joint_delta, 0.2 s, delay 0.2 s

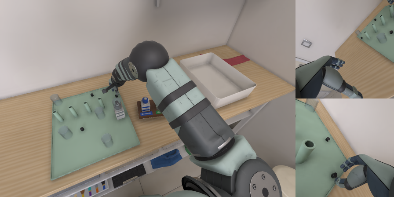R joints 120 -5 -4 76 -3 -7 5, 667 -184 51, 0 0 -100, 100 0 0, 27, tips 13 19 104, 20 59 105, 5 59 105, -8 34 56. L joints 158 -8 -42 124 -39 -5 -15, 457 327 203, 0 0 -100, -100 0 0, 81, tips 13 10 103, 18 -89 104, 3 -89 105, -11 -90 102. Torso joints 667. Base. Head -33 48. Camera 121 -42 598, 55 -36 -75, -54 -84 0

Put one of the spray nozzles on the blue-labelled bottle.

R494500500498501504502499t500500500i500500500m500499500r500500499 L500500500499500500501500 B500500500
